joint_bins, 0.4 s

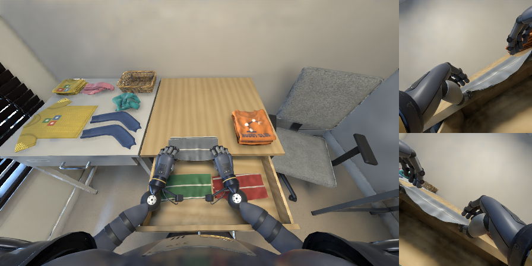R joints -11 25 -40 108 -96 -29 110, 454 -65 821, 78 25 -57, 56 13 82, 23, tips 15 28 125, 21 66 125, 4 66 126, -12 66 121, -27 68 109. L joints -15 29 -36 110 -98 -29 116, 452 112 821, 79 -22 -57, -56 10 -82, 23, tips 15 -28 125, 21 -66 125, 4 -66 126, -12 -66 122, -28 -68 109. Torso joints 703. Base. Head 0 52. Camera 125 0 1408, 61 0 -79, 0 -100 0

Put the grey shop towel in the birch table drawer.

129 129 127 126 126 127 131 24 128 135 128 128 123 128 128 121 128 128 123 128 128 123 128 129 129 127 127 127 129 129 23 128 121 128 128 132 128 128 135 128 128 135 128 128 133 128 128 128 128 128 128 128
